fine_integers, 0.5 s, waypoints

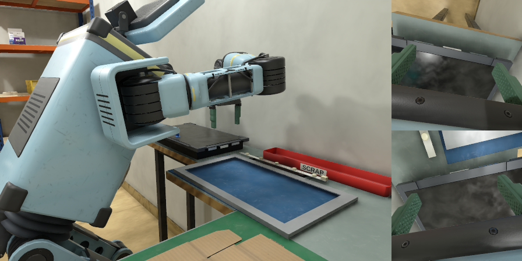R 518 -62 128, 0 -1 -100, -100 6 0, 110. L 551 405 129, 0 0 -100, 100 -7 0, 110. Base. Camera -221 -806 332, 61 77 -22, 78 -62 -2
51815,-6223,12842,21487,-22857,79,11000,55132,40485,12859,22953,21405,-14,11000,0,0,0

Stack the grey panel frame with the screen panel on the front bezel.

51322,-7602,7990,21585,-22731,-68,11000,54754,40540,8052,22997,21392,-2,11000,9,-7,-1
